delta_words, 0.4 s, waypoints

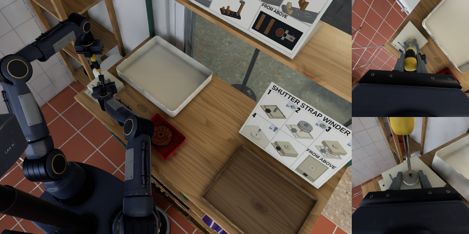R -380 1104 794, -29 49 82, 94 0 33, 44. L -379 936 797, 0 100 1, 100 0 -3, 28. Base. Camera 1157, 0 88 47, 100 0 0

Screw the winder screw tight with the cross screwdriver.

R down 2 near 1 tipaway 0 close 10 L up 1 tipnear 1 cw 3 close 28 B500500500
